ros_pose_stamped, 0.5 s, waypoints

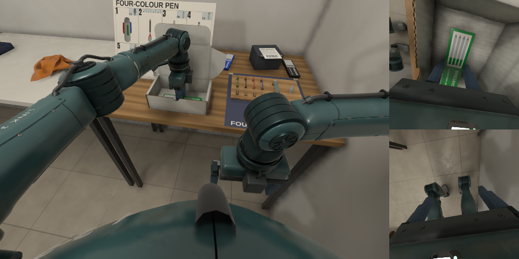R 276 -83 828, 0 0 -100, 0 -100 0, 110. L 635 101 782, 0 0 -100, 100 -10 0, 45. Base. Camera 107 7 1205, 66 5 -75, 8 -100 0
right_pose: {position: {x: 0.2764, y: -0.0829, z: 0.8283}, orientation: {x: 1.000, y: 0.000, z: 0.000, w: 0.000}}
right_gripper: {position: 0.1100}
left_pose: {position: {x: 0.6352, y: 0.1013, z: 0.7824}, orientation: {x: -0.741, y: -0.672, z: 0.001, w: 0.002}}
left_gripper: {position: 0.0448}
base: {forward: 0.0000, left: 0.0000, turn_left: 0.000}

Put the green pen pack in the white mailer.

right_pose: {position: {x: 0.2764, y: -0.0830, z: 0.8279}, orientation: {x: 1.000, y: 0.000, z: 0.000, w: 0.000}}
left_pose: {position: {x: 0.6353, y: 0.1011, z: 0.7823}, orientation: {x: -0.741, y: -0.672, z: 0.001, w: 0.002}}
left_gripper: {position: 0.0551}
